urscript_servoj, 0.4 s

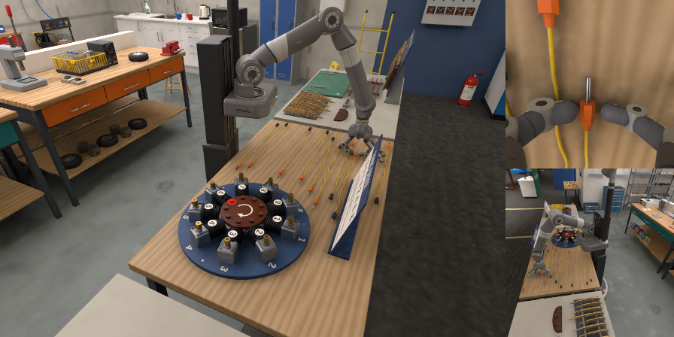R joints -24 55 -16 102 22 29 -8, 593 102 846, 3 -1 -100, 98 -20 4, 24, tips 0 -25 158, 30 124 157, 0 22 160, -30 124 157. Torso joints 880. Base. Camera 410 -1305 1644, -21 80 -56, 97 25 0
servoj([-0.4207, 0.9624, -0.2776, 1.7768, 0.3790, 0.5082, -0.1326])
rq_move(214)
set_thumb([0.000, -0.025, 0.158])
set_index([0.030, 0.124, 0.157])
set_middle([0.000, 0.022, 0.160])
set_ring([-0.030, 0.124, 0.157])
set_torso([0.880])
set_base([0.000, 0.000, 0.0000])

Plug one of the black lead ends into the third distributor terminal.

servoj([-0.4160, 0.9600, -0.2762, 1.7809, 0.3800, 0.5034, -0.1356])
rq_move(231)
set_thumb([0.000, -0.020, 0.158])
set_middle([0.000, 0.017, 0.160])
set_base([0.000, 0.000, -0.0003])
